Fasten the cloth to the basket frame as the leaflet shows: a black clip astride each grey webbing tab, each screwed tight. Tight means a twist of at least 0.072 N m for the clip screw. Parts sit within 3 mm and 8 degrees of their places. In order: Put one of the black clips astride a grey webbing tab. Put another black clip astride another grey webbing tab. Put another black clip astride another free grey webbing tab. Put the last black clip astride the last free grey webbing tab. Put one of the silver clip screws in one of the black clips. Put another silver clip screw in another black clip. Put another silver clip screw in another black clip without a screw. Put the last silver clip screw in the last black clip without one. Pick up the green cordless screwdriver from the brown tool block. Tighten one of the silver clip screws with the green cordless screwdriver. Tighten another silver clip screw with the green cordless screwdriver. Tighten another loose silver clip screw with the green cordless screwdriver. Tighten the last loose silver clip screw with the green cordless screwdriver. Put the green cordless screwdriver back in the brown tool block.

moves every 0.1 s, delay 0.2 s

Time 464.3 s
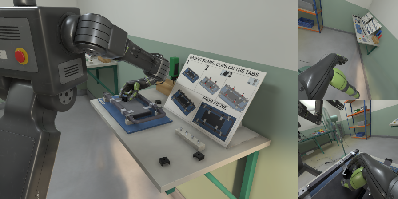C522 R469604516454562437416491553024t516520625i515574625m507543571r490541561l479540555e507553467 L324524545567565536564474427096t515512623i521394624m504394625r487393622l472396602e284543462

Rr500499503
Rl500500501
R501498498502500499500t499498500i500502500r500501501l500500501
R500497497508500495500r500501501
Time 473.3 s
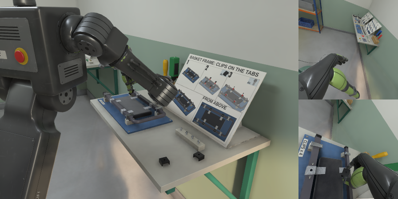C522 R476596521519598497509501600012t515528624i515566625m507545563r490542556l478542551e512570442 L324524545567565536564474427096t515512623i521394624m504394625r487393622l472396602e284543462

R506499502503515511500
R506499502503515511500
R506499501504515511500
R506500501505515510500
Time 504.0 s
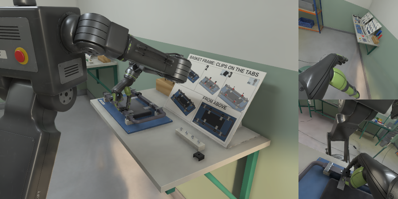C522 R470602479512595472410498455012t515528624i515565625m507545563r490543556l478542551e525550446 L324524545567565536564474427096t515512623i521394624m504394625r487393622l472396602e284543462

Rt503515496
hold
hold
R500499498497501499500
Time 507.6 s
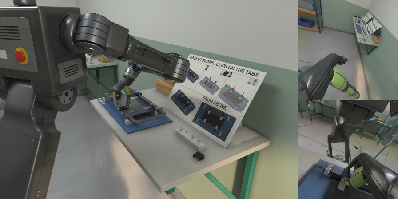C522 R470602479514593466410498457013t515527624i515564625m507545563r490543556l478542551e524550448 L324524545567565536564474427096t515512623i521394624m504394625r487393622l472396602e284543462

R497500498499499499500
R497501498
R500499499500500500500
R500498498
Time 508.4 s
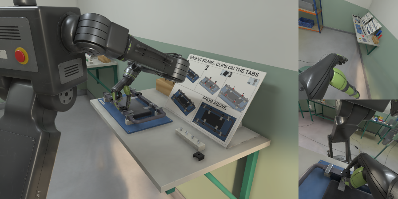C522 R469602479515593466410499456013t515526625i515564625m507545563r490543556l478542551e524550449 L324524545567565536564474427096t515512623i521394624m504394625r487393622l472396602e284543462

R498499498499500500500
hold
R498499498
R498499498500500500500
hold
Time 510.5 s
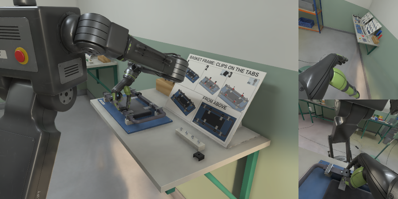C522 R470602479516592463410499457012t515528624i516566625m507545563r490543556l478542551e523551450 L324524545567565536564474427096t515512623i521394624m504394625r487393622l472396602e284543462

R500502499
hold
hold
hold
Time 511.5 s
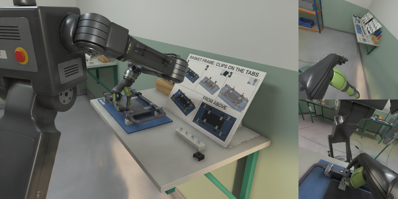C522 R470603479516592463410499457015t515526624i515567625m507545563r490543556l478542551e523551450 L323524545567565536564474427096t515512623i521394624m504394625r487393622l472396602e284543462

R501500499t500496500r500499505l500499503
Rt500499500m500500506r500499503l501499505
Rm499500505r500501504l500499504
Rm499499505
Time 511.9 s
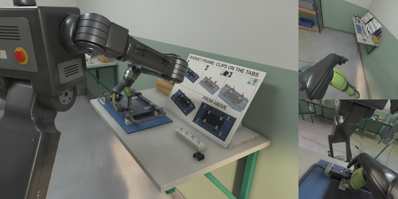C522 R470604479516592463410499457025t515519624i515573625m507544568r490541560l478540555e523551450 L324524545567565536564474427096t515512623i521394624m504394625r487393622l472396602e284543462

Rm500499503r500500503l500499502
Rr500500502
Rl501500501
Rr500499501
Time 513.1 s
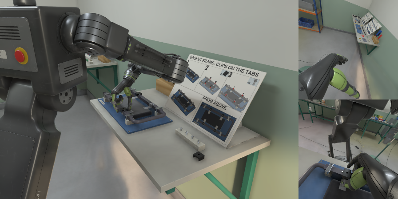C522 R470603479516592463410499457024t515519624i515574626m506543574r490540566l479539559e523551449 L324524545567565536564474427096t515512623i521394624m504394625r487393622l472396602e284543462

R510476494507503502500
R519475489512504502500
R526480484516506502500
R530485481518507502500
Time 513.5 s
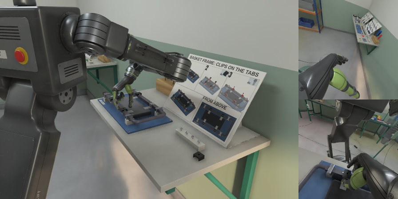C522 R473597478514594469409500460024t515519624i515574626m506543574r490540566l479539559e529547442 L323524546567565536564474427096t515512623i521394624m504394625r487393622l472396602e284543462

R530490480518507501500
R529493480517508500500
R529494479516509499500
R529496478514511498500
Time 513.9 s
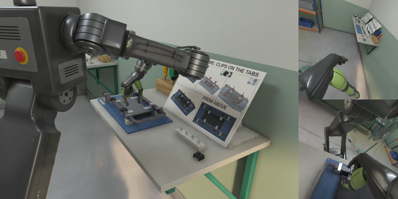C522 R483592472510599491405507469024t515519624i515574626m506543574r490540566l479539559e536539423 L324524545567565536564474427096t515512623i521394624m504394625r487393622l472396602e284543462

R529497477513513498500
R529498476511515498500
R528499475509516497500
R527500476507517497500
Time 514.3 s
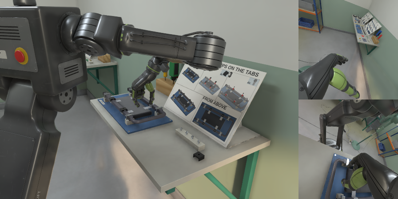C522 R497590462514598513402515490024t515519624i515574626m506543574r490540566l479539559e537519392 L324524545567565536564474427096t515512623i521394624m504394625r487393622l472396602e284543462

R526501476505519498500e482464467
R525502476503519499500e482470472
R525502476502519500500e482475477
R524503476501519501500e483479480
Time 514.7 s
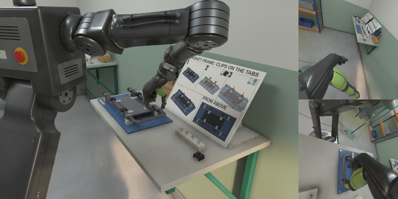C522 R507591453521596517403518514024t515519624i515574626m506543574r490540566l479539559e532506380 L324524545567565536564474427096t515512623i521394624m504394625r487393622l472396602e284543462

R523504475501519501500e483483482
R524504473501519502500e483486483
R524505471501518503500e482491480
R525507468502518503500
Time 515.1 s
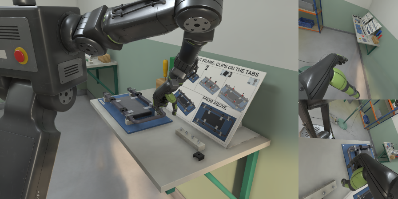C522 R518592442524596513411517542024t515519624i515574626m506543574r490540566l479539559e524497370 L324524545567565536564474427096t515512623i521394624m504394625r487393622l472396602e284543461

R525509466504518502500
R527511461506517501500
R527513457507515501500
R524516455508513500500
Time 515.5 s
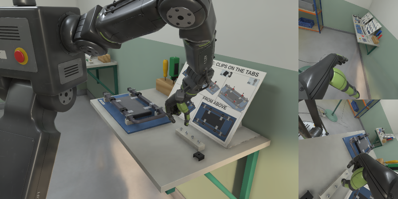C522 R528595429524597510425512565024t515519624i515574626m506543574r490540566l479539559e516495361 L324524545567565536564474427096t515512623i521394624m504394625r487393622l472396602e284543462

R520519458508510499500
R514519469506507498500
R508517481504504498500e483526486
R503510492502502499500
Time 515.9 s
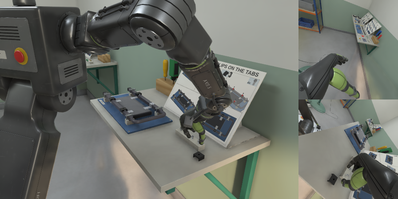C522 R539603409526595518441502580024t515519624i515574626m506543574r490540566l479539559e502507347 L324523545567565536564474427096t515512623i521394624m504394625r487393622l472396602e284543462

hold
hold
hold
hold
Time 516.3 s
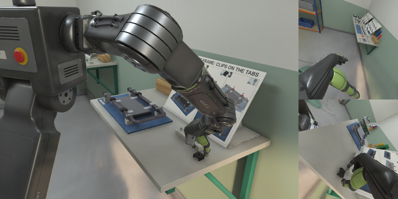C522 R540607405528594520443500582024t515519624i515574626m506543574r490540566l479539559e500512345 L324523545567565536564474427096t515512623i521394624m504394625r487393622l472396602e284543462

R501500500
R501502501
R500506502500500501500
R499510503
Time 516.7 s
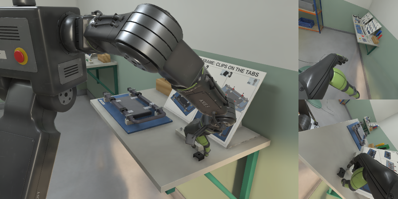C522 R541607405528594520443500582024t515519624i515574626m506543574r490540566l479539559e500511345 L324524545567565536564474427096t515512623i521394624m504394625r487393622l472396602e284543462

R500511502500500501500
R500510502
R500507501
R500504501
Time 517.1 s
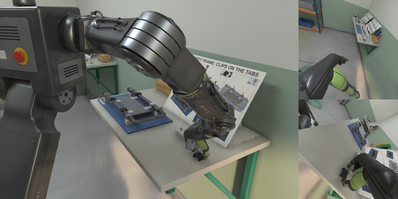C522 R540611406527594520443499582024t515519624i515574626m506543574r490540566l479539559e501514346 L324524545567565536564474427096t515512623i521394624m504394625r487393622l472396602e284543462

hold
R500500501
hold
hold
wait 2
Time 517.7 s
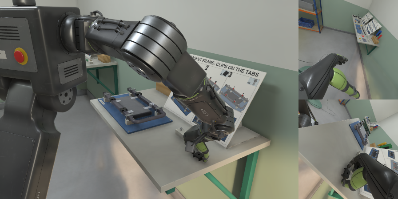C522 R540613406527594520443499582024t515519624i515574626m506543574r490540566l479539559e502516346 L324524545567565536564474427096t515512623i521394624m504394625r487393622l472396602e284543462

R500500502
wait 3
Rt500505500i500495500
hold
Rt500505500i500494500
Rt500504500i500494500
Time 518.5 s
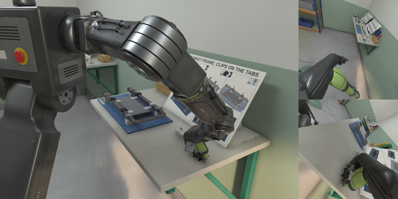C522 R540613406527594520443499582023t515520624i515573626m507543574r490540566l479539559e502516346 L324524545567565536564474427096t515512623i521394624m504394625r487393622l472396602e284543462

Rt500504500i500494500
Rt500504500i500494500
Rt500503499i500496499
Rt500508498i501491497m500500498r500500499l500500499
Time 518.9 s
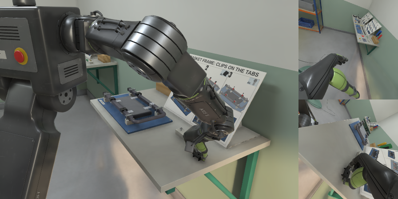C522 R540613406527594520443499582014t515526625i515566626m507543574r490540566l479539559e502516346 L324524545567565536564474427096t515512623i521394624m504394625r487393622l472396602e284543462

Rt501514496i502487495m500500497r500500497l500500497
Rt501515496i502486496m500500497
Rt501515496m500500497r500500497l501500497
Rm500500497r500500497l501501498
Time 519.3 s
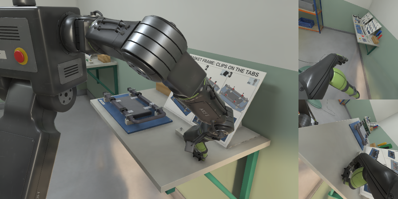C522 R540613406527594520443499582012t515526624i515564625m507543572r490540564l479539558e502516346 L324524545567565536564474427096t515512623i521394624m504394625r487393622l472396602e284543462

Rm500500497l501501498
Ri502485495m500500497r500500497l500500498
hold
R500493503500499500500m500500497r500501497l500500498
R498481507500497500500
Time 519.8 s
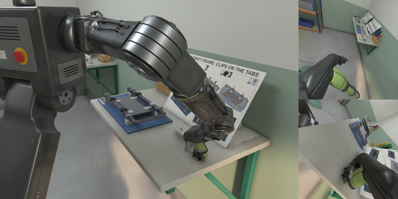C522 R540613406527594520443499582012t515527624i515564625m507544567r490540559l479540554e502516346 L324524545567565536564474427096t515512623i521394624m504394625r487393622l472396602e284543462

R494472516500494500500
R489469529500491500500i502486496m500501498r499501499l500501499
R485473539500488500500e514482511
R484478543500485500500e520487515
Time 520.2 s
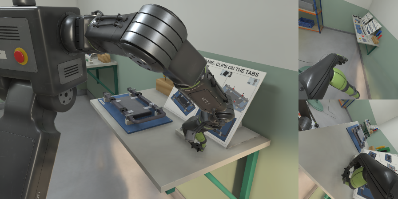C522 R538604411526594522438499578012t515527624i515564625m507544565r490541557l479540552e502511346 L324523545567565536564474427096t515512623i521394624m504394625r487393622l472396602e284543462

R484483543500482500500r500501499l500501499e524494519
R486487540501481500500
R487491535501482500500
R488491532501482500500
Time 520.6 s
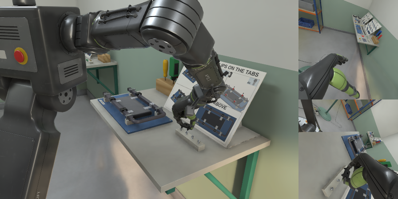C522 R530595431519594528419499559012t515527624i515564625m507545563r490542556l478542551e512506355 L324524545567565536564474427096t515512623i521394624m504394625r487393622l472396602e284543462

R489493530500482500500
R490494530500481500500
R490495530501481500500
R490496529501482500500
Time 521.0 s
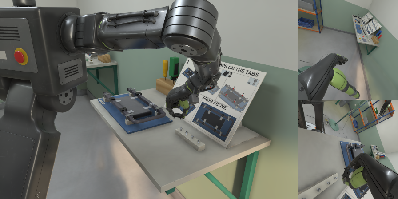C522 R525592444511594532406499534012t515527624i515564625m507545563r490542556l478542551e522509364 L324524545567565536564474427096t515512623i521394624m504394625r487393622l472396602e284543462

R490497528500482499500
R490497529500482499500
R489497530500482500500
R489498531500482500500
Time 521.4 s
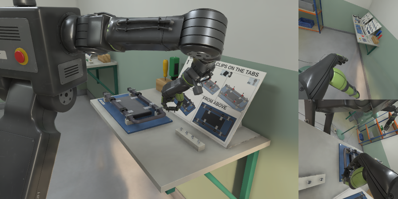C522 R520591456503594535400500507012t515527624i515564625m507545563r490542556l478542551e530514376 L324524545567565536564474427096t515512623i521394624m504394625r487393622l472396602e284543462

R488500533500482500500
R487501536500481500500
R485502540500481500500
R482503544500483499500
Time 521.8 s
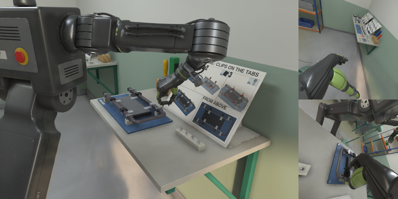C522 R515591470493594534402500480012t515527624i515564625m507545563r490542556l478542551e537519394 L324524545567565536564474427096t515512623i521394624m504394625r487393622l472396602e284543462

R481507546500485499500
R482510545500487500500e500510556
R485513536501490500500
R490514524501493499500
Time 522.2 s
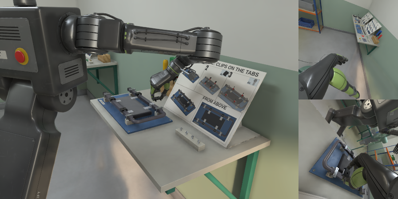C522 R507594489485594531410500457012t515527624i515564625m507545563r490542556l478542551e539526418 L324524545567565536564474427096t515512623i521394624m504394625r487393622l472396602e284543462

R494512512
R498505504500499500500
hold
hold
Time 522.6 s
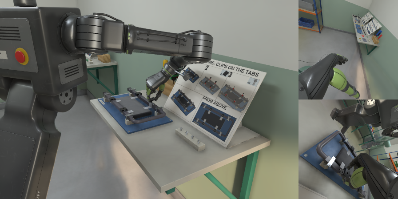C522 R504599497484594531413500452012t515527624i515564625m507545563r490542556l478542551e538528428 L324524546567565536564474427096t515512623i521394624m504394625r487393622l472396602e284543462

hold
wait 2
R501499498
R501499497
hold
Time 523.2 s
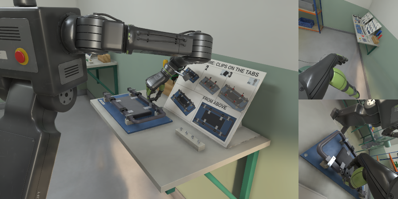C522 R504599497483594531413500451012t515527624i515564625m507545563r490542556l478542551e538528428 L324524545567565536564474427096t515512623i521394624m504394625r487393622l472396602e284543462

R500499499
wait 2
R499501498500500501500
R498503497
R499505498500500501500
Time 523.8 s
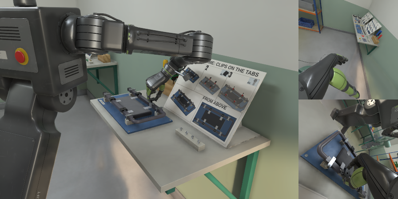C522 R504599496483594530413500451012t515527624i515564625m507545563r490542556l478542551e538528428 L324524545567565536564474427096t515512623i521394624m504394625r487393622l472396602e284543462

R500505499
R500505499
R499505499
R500504499
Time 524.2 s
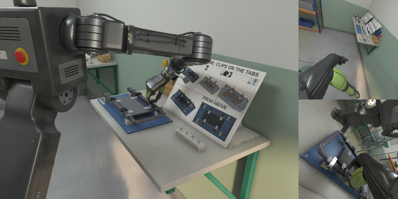C522 R503601496482594530413499451012t515527624i515564625m507545563r490542556l478542551e538530428 L324524545567565536564474427096t515512623i521394624m504394625r487393622l472396602e284543462

R500503499
R500502499
R500502499
hold
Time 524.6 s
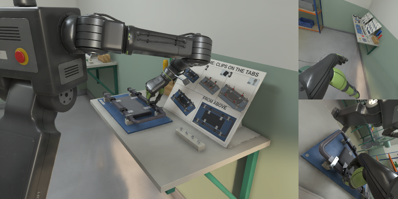C522 R503603496482594530413499451012t515527624i515564625m507545563r490542556l478542551e538530428 L324524545567565536564474427096t515512623i521394624m504394625r487393622l472396602e284543462

R500502499
hold
R500499499
hold
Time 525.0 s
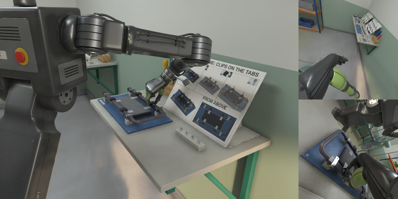C522 R503604496482594530413499451012t515527624i515564625m507545563r490542556l478542551e538530428 L324524545567565536564474427096t515512623i521394624m504394625r487393622l472396602e284543462

hold
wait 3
Rt502514497r500501500
Rt502510498i501492498
Rt501496502i500509502m500500502r500500501
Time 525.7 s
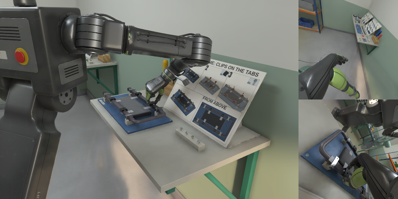C522 R503603496482594530413499451012t515527624i515564625m507545563r490542556l478542551e538530428 L324524545567565536564474427096t515512623i521394624m504394625r487393622l472396602e284543462

Rt500476502i498529501m499500504r500498503l500499501
Rt499468500i499532500m499500506r500498506l501498505
Rt500468497i501527497m500500506r500498508l501498507
Ri502516496m500500506
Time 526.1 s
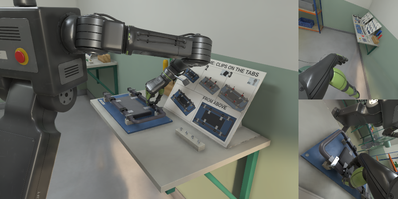C522 R503603496482594530413499451025t515520626i514576628m507545565r490542557l478541551e538530428 L324524545567565536564474427096t515512623i521394624m504394625r487393622l472396602e284543462

Ri501509498m500499505r500500504l500499504
Rl500500502
Rr500500501
hold
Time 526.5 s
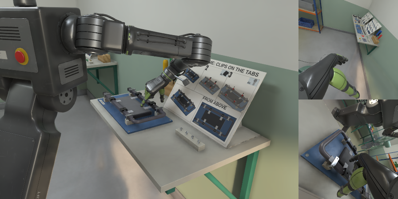C522 R503603496482594530413499451070t515489623i515605624m506544573r490540565l479539558e538530428 L324524545567565536564474427096t515512623i521394624m504394625r487393622l472396602e284543462

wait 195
R501488498500500499500t500510501i500484501
R503477495499500496500t500511501i500482498
R506477486498501492500t500513500i500485495
R510483476497502487500t500510495i501487483
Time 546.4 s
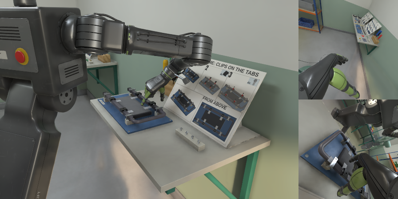C522 R504599495484594530413501451056t515496624i515591624m506543574r490540566l479539560e538528427 L324524545567565536564474427096t515512623i521394624m504394625r487393622l472396602e284543462

R513492470497502485500t500512489i501489486
R516498466497502484500t500512483i501490490
R518503461496503484500t501510487i501490498
R520505458496503486500t501512493i501488500
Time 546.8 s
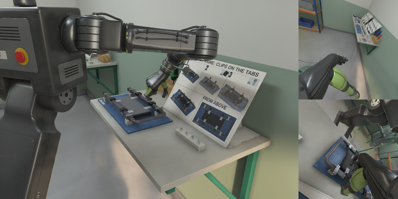C522 R508595485502596527413515453035t516510617i516577609m506543574r490540566l479539560e540524419 L324524545567565536564474427096t515512623i521394624m504394625r487393622l472396602e284543462

R522507457496501492500t501510498i501495500
R523508456495500497500t501511499i501495499
R524508456492500503500
R524508458490501508500t500498500i500498500
